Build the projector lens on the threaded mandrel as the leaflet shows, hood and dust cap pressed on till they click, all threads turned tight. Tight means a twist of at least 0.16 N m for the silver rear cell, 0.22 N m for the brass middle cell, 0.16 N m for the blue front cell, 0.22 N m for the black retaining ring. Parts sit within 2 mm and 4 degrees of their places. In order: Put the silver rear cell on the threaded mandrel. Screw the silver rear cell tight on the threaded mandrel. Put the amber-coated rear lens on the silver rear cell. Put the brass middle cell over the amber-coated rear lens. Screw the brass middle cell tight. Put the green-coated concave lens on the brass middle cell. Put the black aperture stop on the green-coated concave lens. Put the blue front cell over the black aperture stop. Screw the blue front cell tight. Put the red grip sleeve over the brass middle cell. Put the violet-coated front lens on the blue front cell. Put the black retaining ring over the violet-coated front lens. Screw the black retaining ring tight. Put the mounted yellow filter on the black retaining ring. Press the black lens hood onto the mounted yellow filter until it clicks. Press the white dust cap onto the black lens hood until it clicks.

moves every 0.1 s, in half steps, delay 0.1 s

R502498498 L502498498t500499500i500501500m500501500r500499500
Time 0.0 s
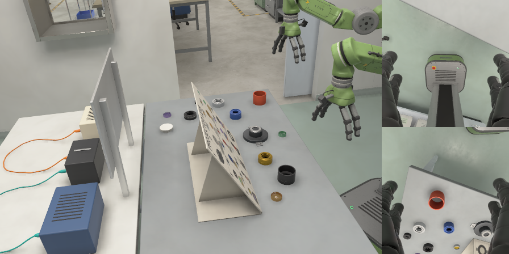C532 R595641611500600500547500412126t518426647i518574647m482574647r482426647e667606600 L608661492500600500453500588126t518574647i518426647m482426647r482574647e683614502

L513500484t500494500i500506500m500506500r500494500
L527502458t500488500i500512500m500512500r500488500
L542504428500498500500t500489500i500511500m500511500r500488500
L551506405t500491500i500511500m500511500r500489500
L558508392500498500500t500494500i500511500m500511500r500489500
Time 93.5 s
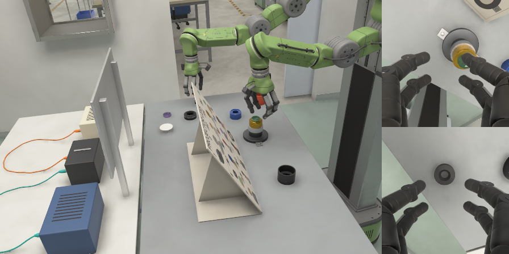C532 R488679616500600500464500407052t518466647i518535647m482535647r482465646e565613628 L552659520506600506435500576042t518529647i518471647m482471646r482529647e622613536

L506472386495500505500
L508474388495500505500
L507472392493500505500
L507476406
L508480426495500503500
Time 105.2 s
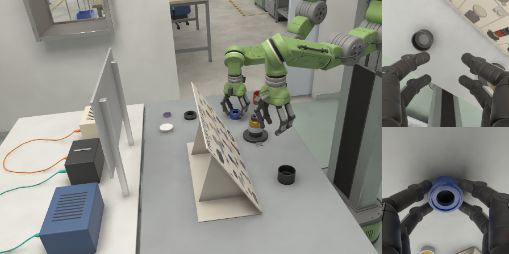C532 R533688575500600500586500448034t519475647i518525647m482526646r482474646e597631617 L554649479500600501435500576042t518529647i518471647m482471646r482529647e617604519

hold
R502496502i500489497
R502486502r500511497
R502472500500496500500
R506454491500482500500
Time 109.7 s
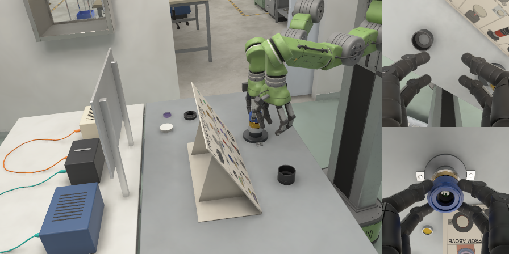C532 R548669534500600500500500400032t519477646i518524646m482525646r482475646e595620594 L554649479500600501435500576042t518529647i518471647m482471646r482529647e617604519

R500500502498608502500i501484495m501485496r501515495
R499500504498606502500i501484495m501486496r501515495
R499500504500606500500t499509497i501488497m501489497r501512497
R500500502500608500500t500503499i500496499m500496499r500504499
R499500504500600500500t500499500i500501500m500501500r500499500
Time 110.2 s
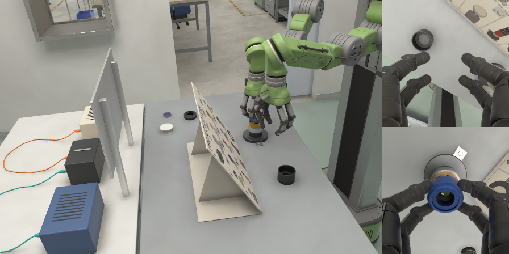C532 R548669533500600500417500445032t519476646i518524646m482525646r482475646e595621593 L554649479500600501435500576042t518529647i518471647m482471646r482529647e617604519

R501500504500564500500t500499500m500501500r500499500 L502498502
Rt500499500i500502500m500502500r500499500
Rt500498500i500502500m500502500r500498500
Rt500494500i500506500m500506500r500494500
Rt500492500i500506500r500493500
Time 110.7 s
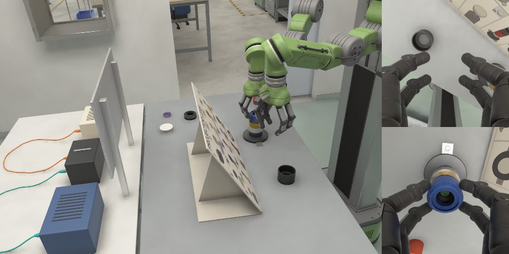C532 R548669534500600500402500480039t519473647i518527646m482527646r482472646e595622593 L554649479500600501435500576042t518529647i518471647m482471646r482529647e617604519

R502498502t500495500r500496500
R502498502498480502500
R502498502498436502500
R502496502500400500500t500501500
R502494502500388500500
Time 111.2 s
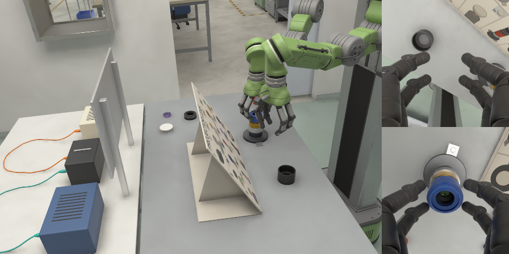C532 R548669534499600499413499451050t519467647i518533646m482532646r482467646e595622594 L554649479500600501435500576042t518529647i518471647m482471646r482529647e617604519

R502496502500386500500
R502498502500386502500
R502498502500386502500
R502498502500386500500
R502498502502386500500
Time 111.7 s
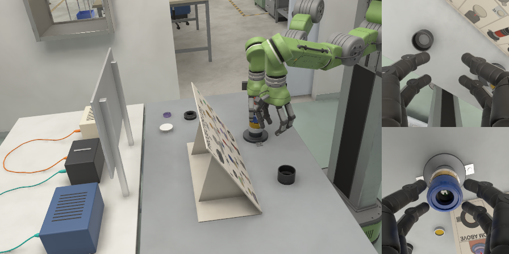C532 R548668533499600499499499400049t519467647i518533646m482532646r482467646e595621594 L554649479500600501435500576042t518529647i518471647m482471646r482529647e617604519

R501498504502386502500
R502498502500386502500
R502498502500388500500
R502498502502386500500
R502498502500386500500
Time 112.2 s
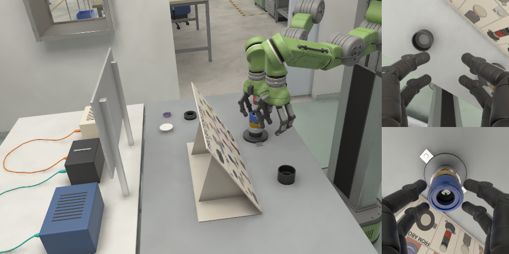C532 R548668533500600499586500449049t519467647i518533646m482532646r482467646e595619594 L554649479500600501435500576042t518529647i518471647m482471646r482529647e617604519

R504500503500386500500
R501500504500386502500
R501498504500386502500
R502496502500386500500
R502498502500386500500
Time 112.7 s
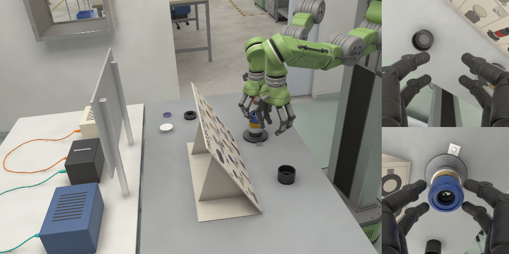C532 R548669534500600499587501549049t519467647i518533646m482532646r482467646e596617595 L554649479500600501435500576042t518529647i518471647m482471646r482529647e617604519

R502498502500386502500
R501498504500388502500
R502498502500386502500
R502500502500386500500
R502498502500386500500
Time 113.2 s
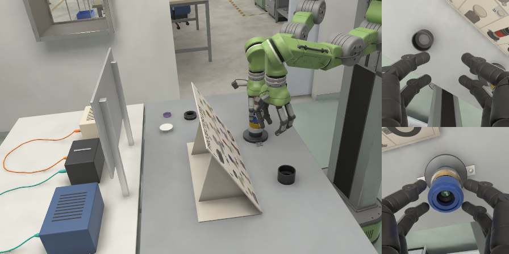C532 R548669533500600499500501600049t519467647i518533646m482532646r482467646e596614595 L554649479500600501435500576042t518529647i518471647m482471646r482529647e617604519

R501498504500386502500
R502498502500386502500
R502498502500388500500t500505500i500495500m500496500r500504500
R502496502500388500500
R501498504500400502500t500505500m500496500r500504500
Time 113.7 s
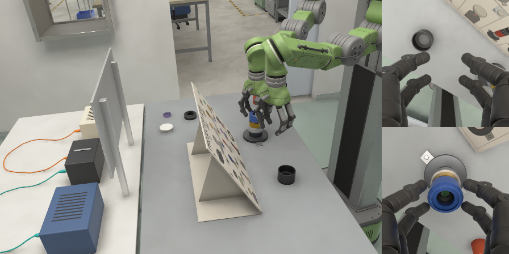C532 R548668533500600500414500551045t519470647i518531646m482531646r482469646e596610595 L554649479500600501435500576042t518529647i518471647m482471646r482529647e617604519

R502500502500432502500t500505500i500495500m500496500r500504500
R502500502500464500500t500505500m500496500r500504500
R502498502500486500500t500502500i500496500m500496500r500504500
Rt500499499i500496500m500501500r500499500
R501498504500500500500t499505499i500495499m500495499r500505499
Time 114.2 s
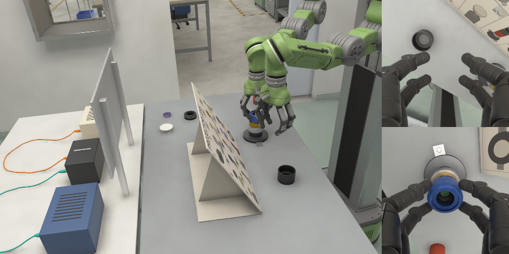C532 R548669533499600499400499509035t519475647i518526647m482526646r482473647e596609595 L554649479500600501435500576042t518529647i518471647m482471646r482529647e617604519

Rt499510497i500489497m500489497r500512497
Rt500512497i500487496m500486496r500515496
R501498504500520500500t500510497i500488497m500489497r500512497
R501498504500562500500i500488496m500488496r500512496e498492498 Le496502497
R502498502500594500500i500487496
R502498502500606500500t500511497i500486496m500486496r500514496
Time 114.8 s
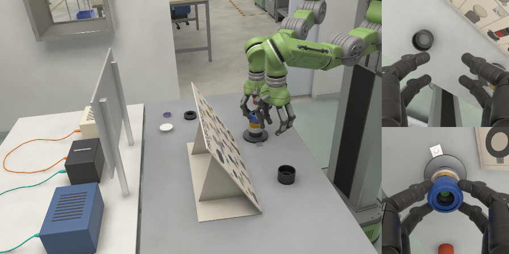C532 R548669533500600500404500528032t519476646i518524646m482525646r482474646e596608595 L554649479500600501435500576042t518529647i518471647m482471646r482529647e617605519

R501496504498608500500t500512496i500485495m500485495r500515495
R502496502498608500500m500485496r500515496
R502498502500608500500
R502496502500608500500
R502496502500608500500
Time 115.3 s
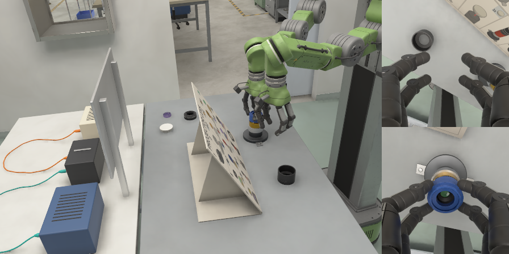C532 R548669534500600500470500596031t519477646i518524646m482525646r482475646e596611595 L554649479500600501435500576042t518529647i518471647m482471646r482529647e617605519

R502496502498608500500
R502496502498608500500
R502496502500608500500
R502496502500608500500
R502496500500608500500
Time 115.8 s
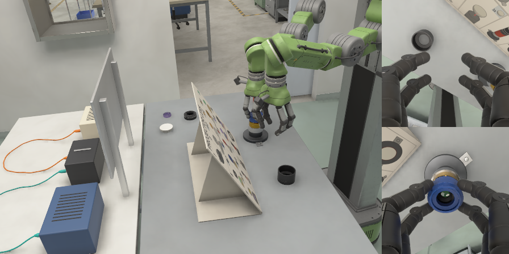C532 R548669534500600500564500577031t519477646i518524646m482525646r482475646e596614595 L554649479500600501435500576042t518529647i518471647m482471646r482529647e617605519

R502496500498608500500
R502496500498608500500
R502496502500606500500
R502496500500608500500
R502496500498608500500
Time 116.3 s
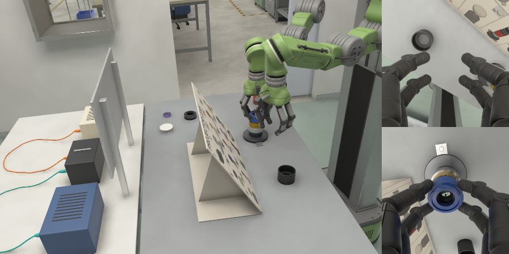C532 R548669534500600500599500488031t519477646i518524646m482525646r482475646e596617594 L554649479500600501435500576042t518529647i518471647m482471646r482529647e617605519

R500496502498608500500
R500496502500608500500
R500496500500608500500
R500496500498608500500
R500496502498608500500
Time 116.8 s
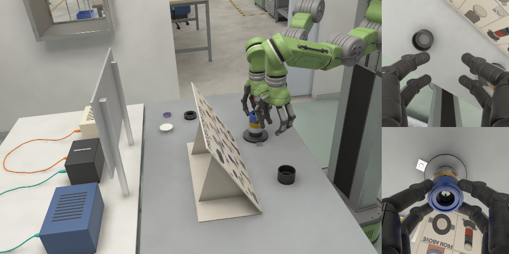C532 R548669534500600500544500410031t519477646i518524646m482525646r482475646e595619594 L554649479500600501435500576042t518529647i518471647m482471646r482529647e617605519

R500496502500608500500
R500496502500608500500t499510497i500484495m500484495
R500496502498608500500
R500496502498608500500
R500496502498608500500t499506499i500491498m500491498r500509498
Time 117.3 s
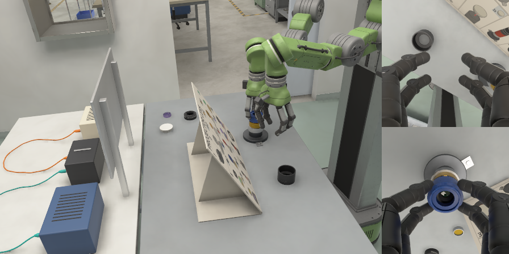C532 R548669533500600500449500414031t519477646i518524646m482525646r482475646e595620594 L554649479500600501435500576042t518529647i518471647m482471646r482529647e617605519

R499496504500608500500t500501500i500499500m500499500r500501500
R501496504500588500500t500500499i500501500m500501500r500499500
R502498502500546500500t500499500i500502500m500502500r500499500
Rt500499500i500502500m500502500r500499500
R501498504t500498500i500503500m500502500r500498500
